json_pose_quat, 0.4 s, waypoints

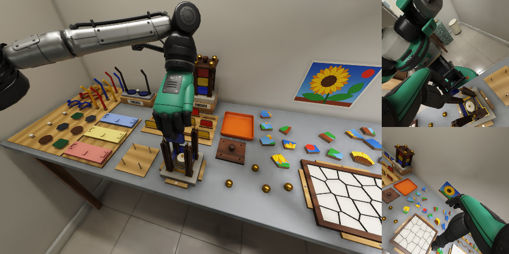R 408 -364 418, 1 0 -100, 100 -1 1, 96, tips 15 -12 123, 21 106 124, 4 106 125, -13 107 122, -28 104 102. L 411 101 205, 4 -4 -100, 99 -12 4, 0, tips 16 -37 124, 24 -52 125, 7 -52 125, -10 -43 56, -22 -41 51. Base. Head 9 33. Camera 162 13 460, 72 13 -68, 15 -99 -3
{"right": {"position": [0.408, -0.364, 0.418], "rotation": [0.002, 0.710, 0.704, 0.003], "gripper": 0.096, "thumb": [0.015, -0.012, 0.123], "index": [0.021, 0.106, 0.124], "middle": [0.004, 0.106, 0.125], "ring": [-0.013, 0.107, 0.122], "little": [-0.028, 0.104, 0.102]}, "left": {"position": [0.411, 0.101, 0.205], "rotation": [0.027, 0.749, 0.662, 0.001], "gripper": 0.000, "thumb": [0.016, -0.037, 0.124], "index": [0.024, -0.052, 0.125], "middle": [0.007, -0.052, 0.125], "ring": [-0.010, -0.043, 0.056], "little": [-0.022, -0.041, 0.051]}, "base": [0.000, 0.000, 0.000], "head": [0.151, 0.581]}

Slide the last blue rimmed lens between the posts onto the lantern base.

{"left": {"position": [0.411, 0.100, 0.181], "rotation": [0.027, 0.753, 0.657, 0.001], "gripper": 0.001, "thumb": [0.016, -0.046, 0.121], "index": [0.023, -0.046, 0.122], "middle": [0.006, -0.046, 0.122], "ring": [-0.011, -0.042, 0.056], "little": [-0.021, -0.041, 0.051]}}
